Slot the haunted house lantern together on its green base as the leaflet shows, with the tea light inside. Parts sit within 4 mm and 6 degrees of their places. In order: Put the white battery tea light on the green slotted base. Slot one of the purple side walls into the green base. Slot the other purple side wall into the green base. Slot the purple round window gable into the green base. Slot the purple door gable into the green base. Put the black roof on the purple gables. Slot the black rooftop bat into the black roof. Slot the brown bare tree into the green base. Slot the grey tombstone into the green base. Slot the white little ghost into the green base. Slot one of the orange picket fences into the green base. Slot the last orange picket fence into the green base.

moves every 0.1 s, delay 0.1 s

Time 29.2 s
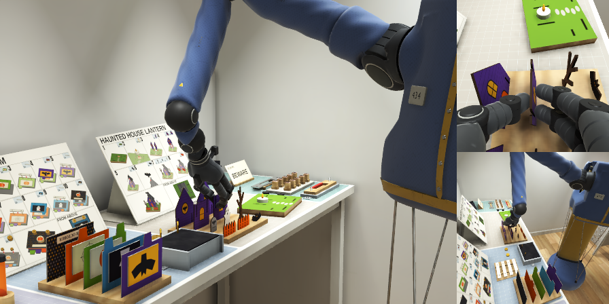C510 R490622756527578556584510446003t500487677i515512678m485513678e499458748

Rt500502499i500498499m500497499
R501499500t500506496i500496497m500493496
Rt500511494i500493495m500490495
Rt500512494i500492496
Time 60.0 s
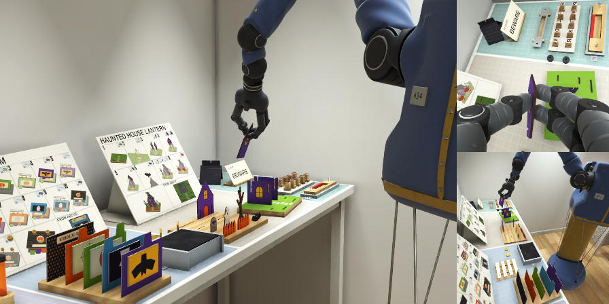C510 R517578808500584554592521467000t500489676i515510677m485509677e576413764

R505524503502505481500
R504531501502504486500
R503528501501502493500
R502518500
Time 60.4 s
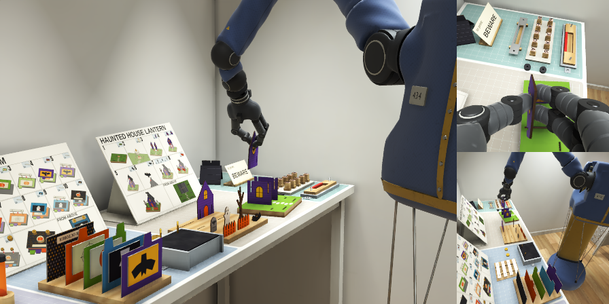C510 R519587810527579554592496461000t500489676i515510677m485509677e552424766

R503507498
R502500498
hold
hold
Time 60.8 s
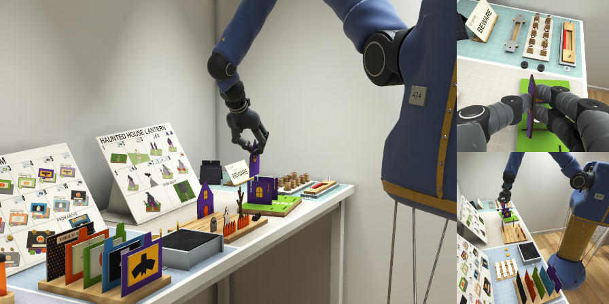C510 R520592810528579555592494460000t500489676i515510677m485509677e549428767

hold
R500502499500500499500
R500506498501499498500
R500510499501499498500
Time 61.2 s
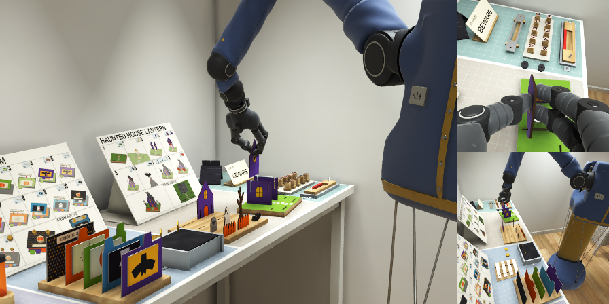C510 R519593810529579555592494460000t500489676i515510677m485509677e548429768

R500513499
R500513499
R502512499
R502512499
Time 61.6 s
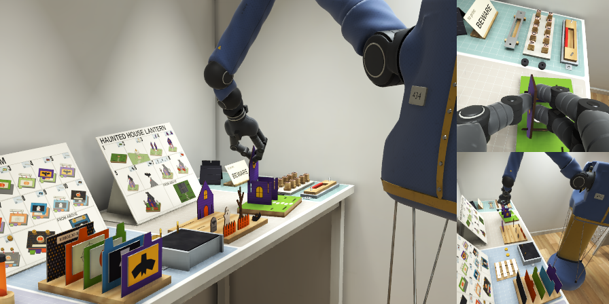C510 R519598810530578555592492461000t500489676i515510677m485509677e544434770

R502510499
R501505499
hold
hold
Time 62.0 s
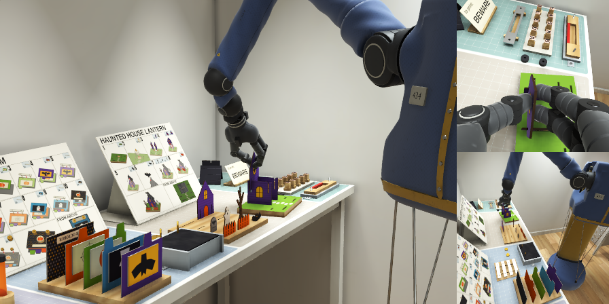C510 R519603810530578555592492461000t500489676i515510677m485509677e542438771

hold
hold
R502499500
R502501499
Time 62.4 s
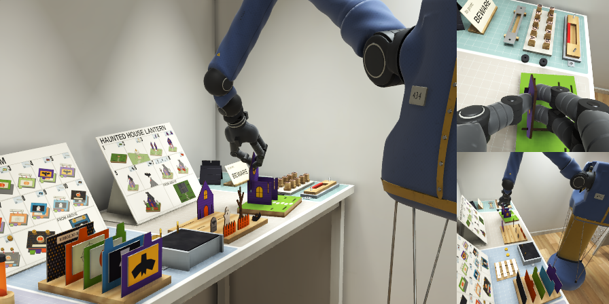C510 R519603810530578556592492461000t500489676i515510677m485509677e542438771

R502502499
R502502499
R502502499
R502501499
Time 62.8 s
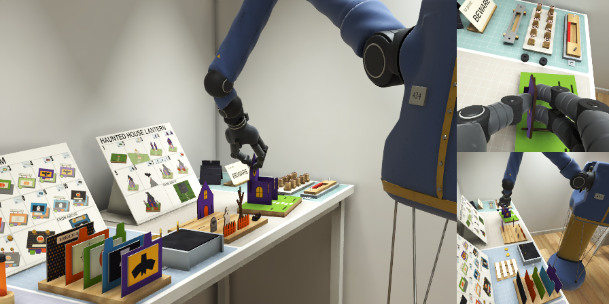C510 R519604810530578556592492461000t500489676i515510677m485509677e542439772

R501501499
R501502499
R501503499
R502504500
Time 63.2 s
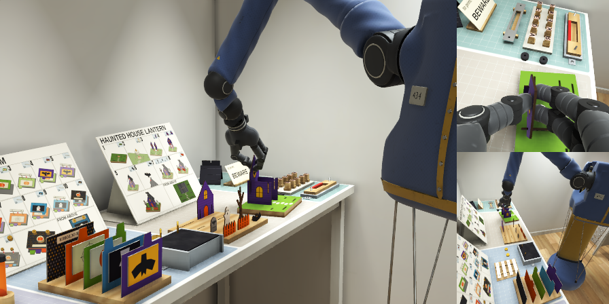C510 R519606810530578556592492461000t500489676i515510677m485509677e541440772

R502505500
R501505499i500491496m500492497
R501504499
R501503499
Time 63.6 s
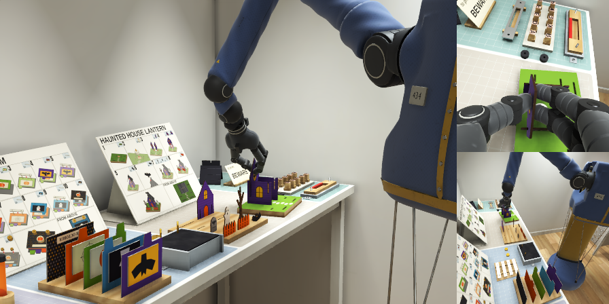C510 R520608810530578555592492461000t500489676i515509677m485509678e540442773

R501504500
R501504500
R501504499
R501504499
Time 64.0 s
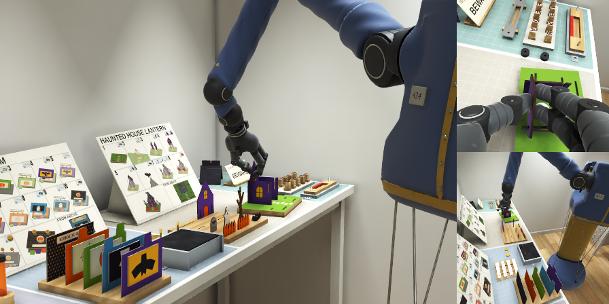C510 R519610810530578556592492461000t500489676i515509677m485509678e539444774

R501505499
R501504499
R501504499
R501503499
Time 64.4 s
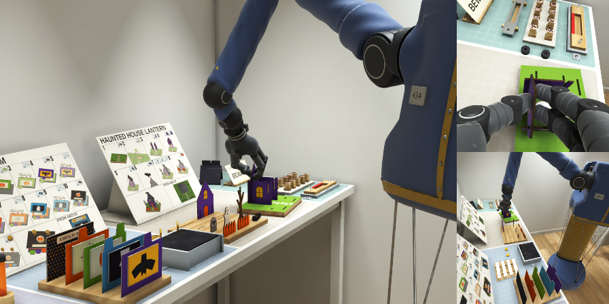C510 R519613810530578555592492461000t500489676i515509677m485509678e539447775

R502503499
hold
R501498499
hold
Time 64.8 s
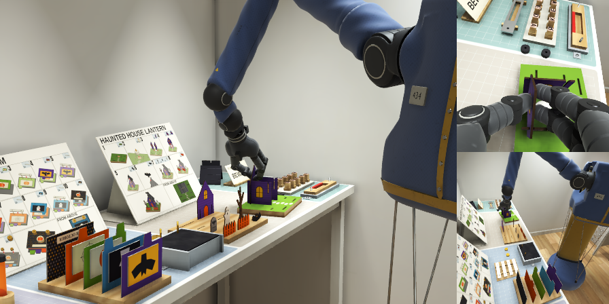C510 R520614810530578556592493461000t500489676i515509677m485509678e538448776

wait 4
Rt500510496i500492497m500492497
Rt500504499i500496499m500497499
Rt500499500i500501500m500501500
Rt500498500i500502500m500502500
